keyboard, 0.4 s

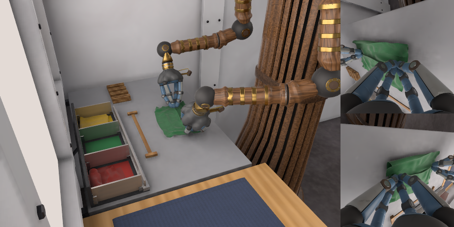R 8 768 1288, 16 84 -51, -49 -38 -78, 0, tips 0 -7 182, 12 2 182, -1 7 183, -15 4 180. L 75 771 1077, -16 85 51, 85 38 -36, 0, tips 0 9 178, 11 0 182, 1 -10 181, -11 -4 180. Base. Camera 794, -1 54 84, 100 2 0

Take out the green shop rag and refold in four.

R> d1 r36 s3 thumb 0 -7 4 index 9 -1 7 middle 0 10 7 ring -9 -1 6 L> r37 w3 thumb 0 7 3 index 10 1 7 middle 1 -11 7 ring -10 0 6
